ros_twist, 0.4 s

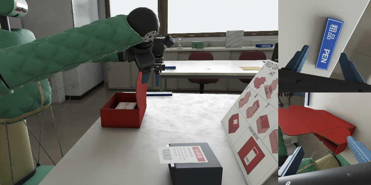R 817 -96 1019, -35 67 -66, 55 -42 -72, 94. L 713 419 839, -1 -1 -100, -34 94 -1, 66. Base. Camera 1106 -775 1142, -38 88 -28, 92 39 -3

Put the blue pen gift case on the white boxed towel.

right_twist: {linear: {x: 0.000, y: 0.000, z: 0.000}, angular: {x: 0.00, y: 0.00, z: 0.00}}
right_gripper: {position: 0.094}
left_twist: {linear: {x: 0.013, y: 0.015, z: -0.072}, angular: {x: 0.00, y: 0.00, z: 0.00}}
left_gripper: {position: 0.066}
cmd_vel: {linear: {x: 0.000, y: 0.000}, angular: {z: 0.000}}
